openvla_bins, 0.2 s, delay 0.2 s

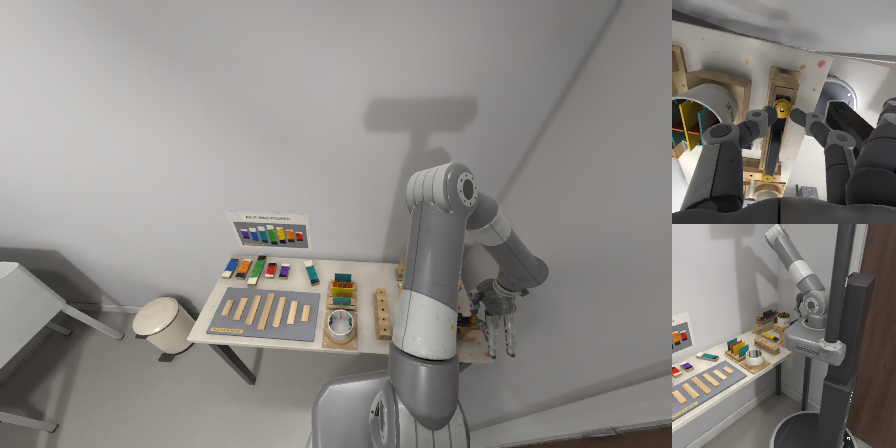R 502 324 791, 0 74 67, 7 67 -74, 16, tips 0 -21 176, 30 125 157, 0 18 178, -30 125 157. Base. Camera 923, 0 -74 -67

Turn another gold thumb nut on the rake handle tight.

128 130 130 128 177 173 27 128 128 128 128 128 128 128 128 128 128 128 128 128 128 128
